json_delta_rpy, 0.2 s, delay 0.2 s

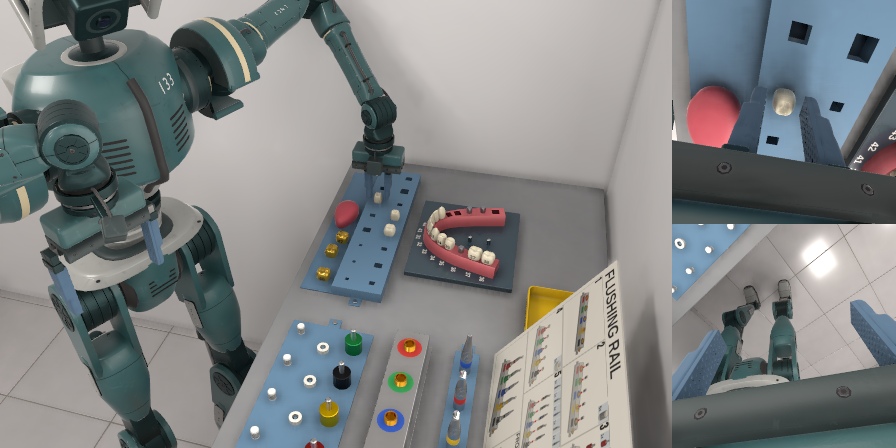R 358 -213 370, 0 0 -100, 0 -100 0, 110. L 214 502 49, 0 1 -100, 90 43 0, 31. Base. Camera 982 -467 923, -54 58 -62, 74 67 -3

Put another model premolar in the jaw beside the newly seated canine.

{"left": {"position": {"x": 0.1, "y": -0.4, "z": -2.4}}}
